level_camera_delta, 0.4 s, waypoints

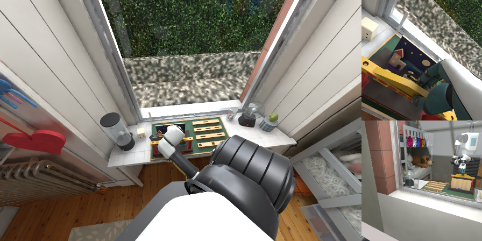R -58 641 395, 0 100 0, -14 0 99, 10, tips 15 34 124, 23 59 126, 7 59 125, -10 42 57, -21 42 52. Base. Head -47 49. Camera 1547, 0 76 65, 100 0 0

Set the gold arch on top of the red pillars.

R500503500500500500505t500496500i499503500m500503500r500499501l500500500 B500500500 E500500
